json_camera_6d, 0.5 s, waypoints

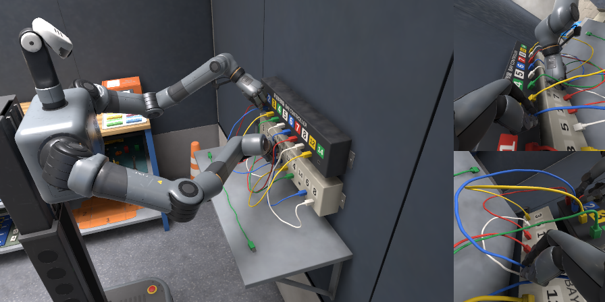R 185 32 1297, 52 62 59, 4 -70 71, 0, tips 17 32 124, 24 48 124, 6 44 68, -13 41 61. L 134 -179 1322, 50 64 58, -56 -27 78, 0, tips 17 -34 124, 24 -51 124, 6 -44 69, -13 -40 61. Base. Camera 870, -4 -83 -55
{"right": {"position": [0.185, 0.032, 1.297], "rotation": [-0.856, 0.345, 0.386, 0.038, -0.701, 0.712], "gripper": 0.000, "thumb": [0.017, 0.032, 0.124], "index": [0.024, 0.048, 0.124], "middle": [0.006, 0.044, 0.068], "ring": [-0.013, 0.041, 0.061]}, "left": {"position": [0.134, -0.179, 1.322], "rotation": [-0.660, 0.718, -0.223, -0.559, -0.270, 0.784], "gripper": 0.000, "thumb": [0.017, -0.034, 0.124], "index": [0.024, -0.051, 0.124], "middle": [0.006, -0.044, 0.069], "ring": [-0.013, -0.040, 0.061]}, "base": [0.000, 0.000, 0.000]}

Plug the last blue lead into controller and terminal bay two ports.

{"right": {"position": [0.187, 0.037, 1.296], "rotation": [-0.854, 0.341, 0.393, 0.047, -0.701, 0.711], "gripper": 0.000, "thumb": [0.019, 0.048, 0.119], "index": [0.023, 0.038, 0.119], "middle": [0.006, 0.044, 0.064], "ring": [-0.013, 0.042, 0.058]}, "left": {"position": [0.138, -0.176, 1.329], "rotation": [-0.648, 0.728, -0.223, -0.566, -0.264, 0.781], "gripper": 0.000, "thumb": [0.018, -0.050, 0.119], "index": [0.023, -0.041, 0.119], "middle": [0.006, -0.044, 0.064], "ring": [-0.013, -0.041, 0.058]}, "base": [0.001, 0.000, -0.001]}
